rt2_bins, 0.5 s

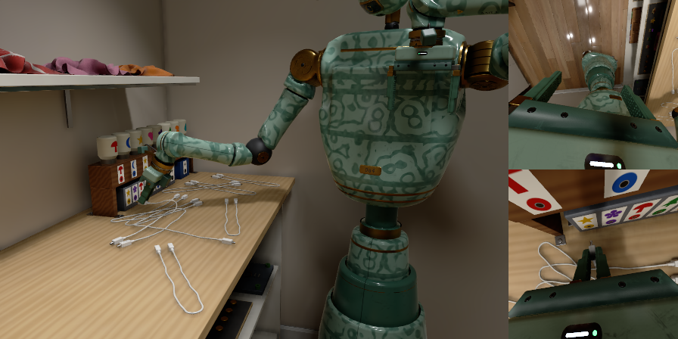R 399 -639 40, 18 -47 -86, -93 -37 0, 11. L 295 141 358, 0 0 -100, 0 -100 0, 110. Base. Camera 1195 317 412, -81 -54 -22, -56 83 0

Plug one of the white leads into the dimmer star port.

0 130 122 128 128 126 124 255 128 128 128 128 128 128 0 128 128 128
